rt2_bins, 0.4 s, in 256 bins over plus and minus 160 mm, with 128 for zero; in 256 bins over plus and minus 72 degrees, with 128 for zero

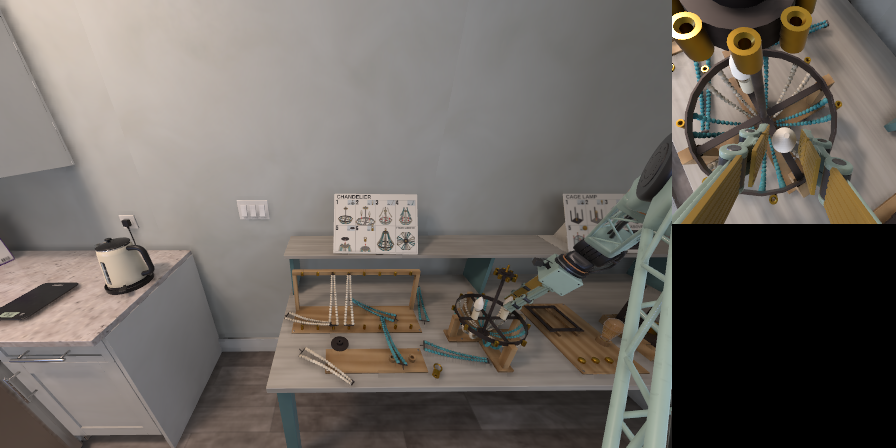R 764 -523 201, 27 33 -91, 79 -61 1, 42. Base. Camera 72 209 881, 91 -1 -42, -1 -100 0

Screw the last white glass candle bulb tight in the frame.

0 132 127 128 128 128 196 195 128 128 128
